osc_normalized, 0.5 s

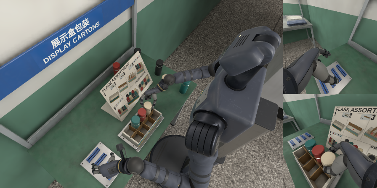R 388 -22 956, -20 62 -76, 95 30 0, 50, tips 16 14 125, 24 78 125, 6 79 125, -10 43 56, -22 42 51. L 416 420 1052, 58 -28 -76, -43 -90 0, 86, tips 15 3 124, 24 -97 126, 7 -97 125, -10 -40 66, -22 -39 60. Base. Camera 178 531 2024, 23 -48 -85, -87 -49 4

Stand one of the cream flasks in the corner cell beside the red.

[0.002, 0.004, 0.033, 0.000, 0.000, 0.000, -0.28, -0.006, -0.154, 0.019, 0.004, 0.095, 0.008, 0.003, 0.097, 0.014, 0.000, -0.007, 0.013, 0.000, 0.000, 0.000, 0.000, 0.000, 0.000, 0.000, 0.000, 0.000, -0.78, 0.000, 0.000, 0.000, 0.000, 0.000, 0.000, 0.000, 0.000, 0.000, 0.000, 0.000, 0.000, 0.000, 0.000, 0.000, 0.000, 0.000, 0.000]
